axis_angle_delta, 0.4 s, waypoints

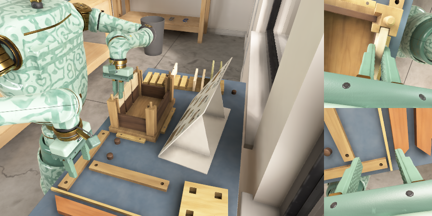R 421 -362 155, 0 -1 -100, -1 -100 1, 56. L 361 3 148, 0 -21 -98, -100 1 0, 11. Base. Camera 774 -705 682, -24 76 -60, 95 30 0

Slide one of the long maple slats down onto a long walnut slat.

right position: 0.0 0.0 0.0
left position: 0.0 0.0 0.2; rotation: 0.32 0.64 0.69 0.1; gripper: 2.7
